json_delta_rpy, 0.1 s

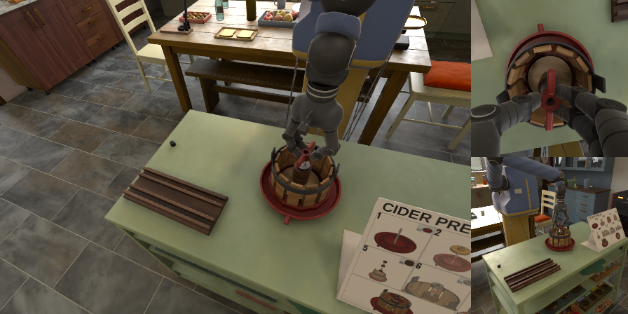R 724 26 185, 0 0 -100, -21 -98 0, 16, tips 0 -22 176, 15 16 178, -15 17 178. Camera 1145 64 652, -55 -34 -77, -43 90 -9

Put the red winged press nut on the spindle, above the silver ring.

{"arm": {"position": {"x": -0.6, "y": -0.2, "z": -2.2}, "grip": 0.01}}
